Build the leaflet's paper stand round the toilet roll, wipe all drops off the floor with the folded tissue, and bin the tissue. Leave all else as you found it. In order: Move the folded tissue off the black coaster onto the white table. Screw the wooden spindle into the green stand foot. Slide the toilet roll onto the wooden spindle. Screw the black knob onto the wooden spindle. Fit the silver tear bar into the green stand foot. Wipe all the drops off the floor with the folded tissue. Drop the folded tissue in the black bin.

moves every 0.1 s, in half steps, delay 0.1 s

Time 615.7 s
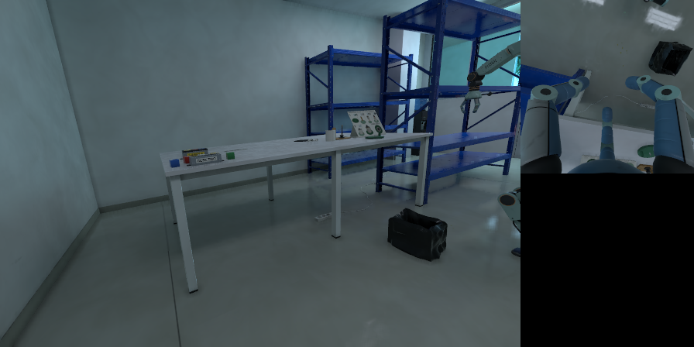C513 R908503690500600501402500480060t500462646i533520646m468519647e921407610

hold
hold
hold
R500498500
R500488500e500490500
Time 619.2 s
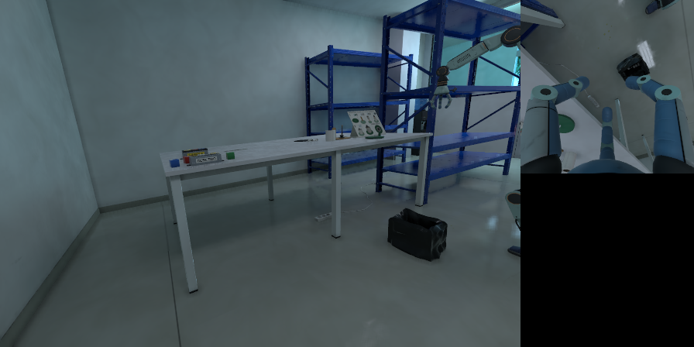C513 R833492678501600500447500415060t500462646i533520646m468519647e888399618

R409516474500472503500
R426514480501478501500
R448510486501484501500
R465506489499490501500
R483504497499494501500
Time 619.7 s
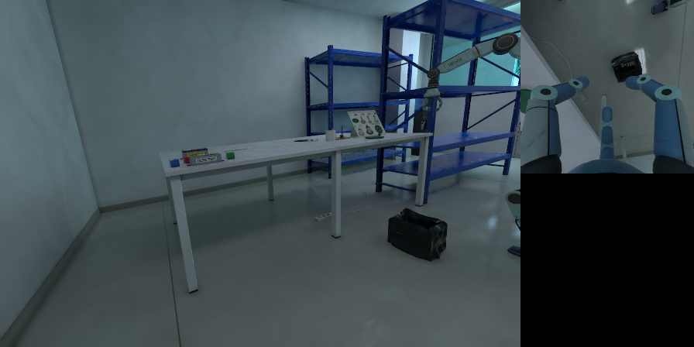C513 R815495672500600500464500407060t500462646i533520646m468519647e878408618

R494500500
hold
hold
hold
B503501500
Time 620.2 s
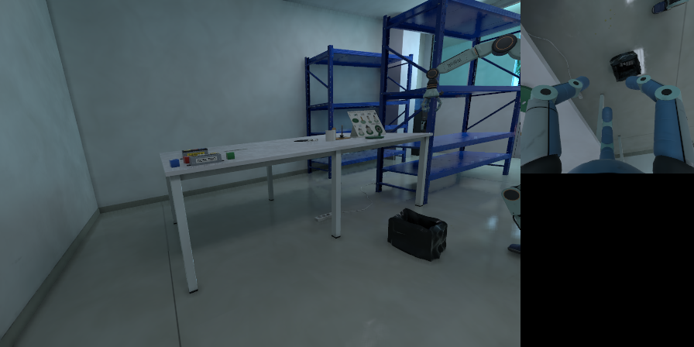C513 R815495672500600500465500406060t500462646i533520646m468519647e878408618

B509502501
B517503502
B524504502
B530505502
B536507503
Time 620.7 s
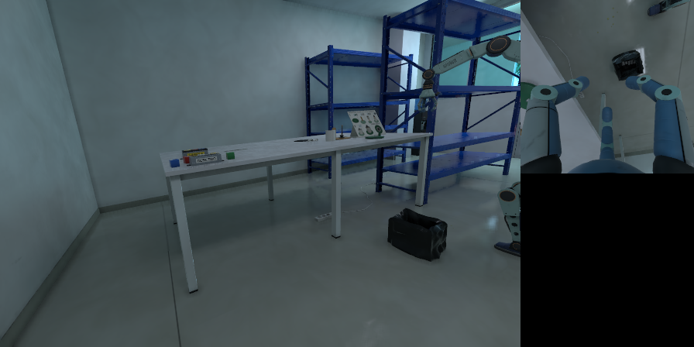C513 R809495680500600500465500406060t500462646i533520646m468519647e872408626

B542508504
B547509505
B552509505
B557510505
B561511505
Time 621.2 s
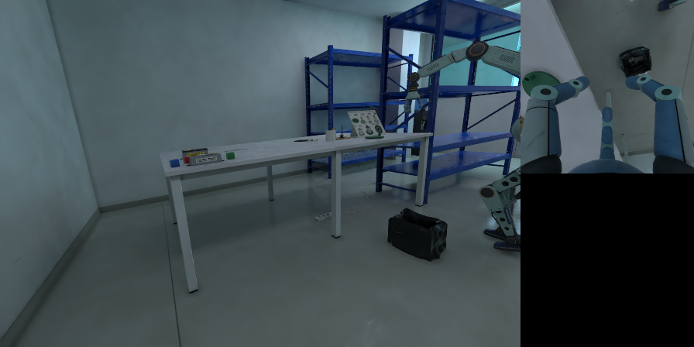C513 R793495701500600500467500406060t500462646i533520646m468519647e857408648

B564512506
B567513506
B569513506
B570513506
B571513507
